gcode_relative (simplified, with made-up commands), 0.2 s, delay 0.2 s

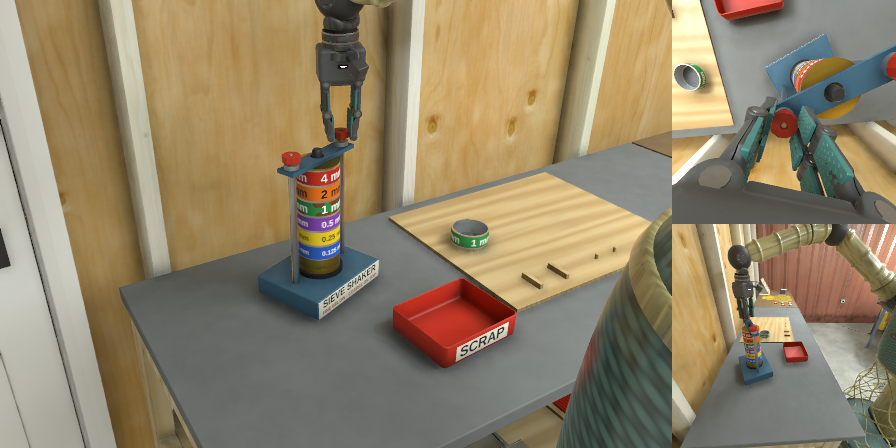R 909 -86 307, 0 -1 -100, 33 94 0, 27. Camera -89 432 718, 78 -40 -48, -46 -89 0

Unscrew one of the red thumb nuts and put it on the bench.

G91 G1 X0.0 Y-0.1 Z0.0 A-0.4 B0.0 C23.8 S21.6
